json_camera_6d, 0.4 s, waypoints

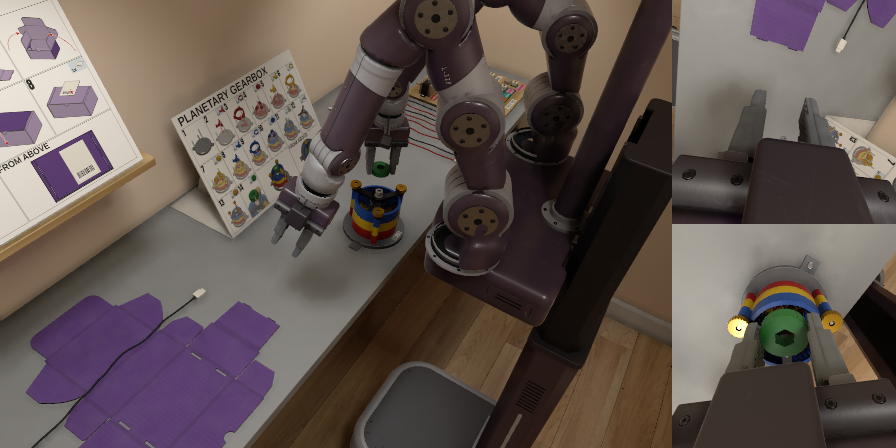R 103 -130 1341, -6 73 68, 100 0 10, 43. L -86 33 1061, -38 66 65, -84 -54 5, 34. Base. Camera 948, 7 -74 -67
{"right": {"position": [0.103, -0.130, 1.341], "rotation": [-0.073, -0.688, 0.722, 0.995, -0.004, 0.097], "gripper": 0.043}, "left": {"position": [-0.086, 0.033, 1.061], "rotation": [-0.385, 0.527, -0.758, -0.841, -0.538, 0.054], "gripper": 0.034}, "base": [0.000, 0.000, 0.000]}

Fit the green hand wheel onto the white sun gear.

{"right": {"position": [0.100, -0.093, 1.314], "rotation": [-0.115, -0.675, 0.728, 0.992, -0.036, 0.124], "gripper": 0.035}, "left": {"position": [-0.086, 0.031, 1.062], "rotation": [-0.388, 0.526, -0.757, -0.841, -0.538, 0.057], "gripper": 0.034}, "base": [0.000, 0.000, 0.000]}
